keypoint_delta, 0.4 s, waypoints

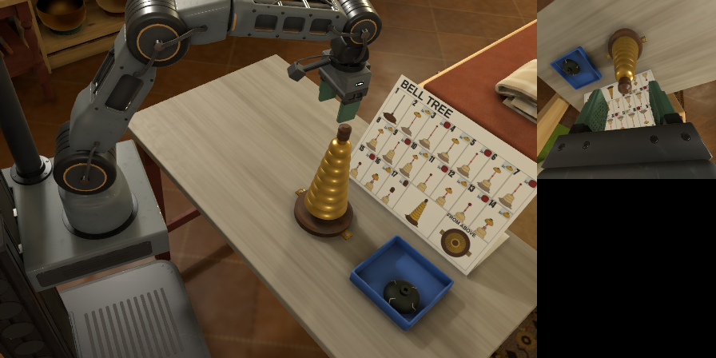R 189 632 780, 0 100 1, -45 -1 89, 60. Base. Camera 1734, 6 74 67, 100 -8 0

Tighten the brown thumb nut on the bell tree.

R463483492499500499499500499 B500500500
